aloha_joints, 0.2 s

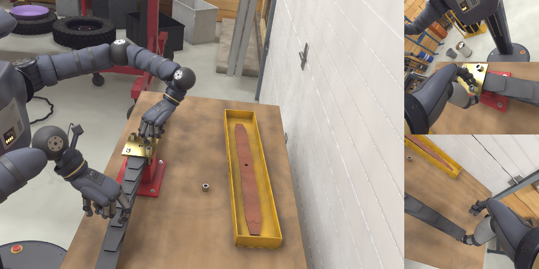R joints 96 70 -73 121 -105 85 -129, 492 -286 200, 0 0 -100, 100 0 0, 61, tips 15 9 125, 24 85 126, 6 85 126, -10 40 66, -22 39 60. L joints 101 34 -97 74 136 -95 -95, 517 151 144, 0 0 -100, 72 69 0, 33, tips 15 -23 124, 24 -71 125, 6 -70 125, -10 -41 65, -22 -39 59. Torso joints 595. Base. Camera 731 -982 892, -4 85 -53, 99 10 8
[1.761, 0.595, -1.692, 1.286, 2.370, -1.662, -1.651, 0.34, 0.015, -0.023, 0.124, 0.024, -0.071, 0.125, 0.006, -0.070, 0.125, -0.010, -0.041, 0.065, -0.022, -0.039, 0.059, 1.675, 1.217, -1.272, 2.119, -1.837, 1.486, -2.256, 0.64, 0.015, 0.009, 0.125, 0.024, 0.085, 0.126, 0.006, 0.085, 0.126, -0.010, 0.040, 0.066, -0.022, 0.039, 0.060, 0.595, 0.000, 0.000, 0.000]

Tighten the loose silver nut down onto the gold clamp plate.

[1.758, 0.523, -1.698, 1.212, 2.359, -1.780, -1.821, 0.35, 0.015, -0.023, 0.124, 0.024, -0.071, 0.125, 0.007, -0.071, 0.125, -0.010, -0.040, 0.066, -0.021, -0.039, 0.059, 1.674, 1.219, -1.272, 2.120, -1.837, 1.485, -2.257, 0.64, 0.015, 0.009, 0.125, 0.024, 0.085, 0.126, 0.006, 0.085, 0.126, -0.010, 0.040, 0.066, -0.021, 0.039, 0.059, 0.595, 0.000, 0.000, 0.000]
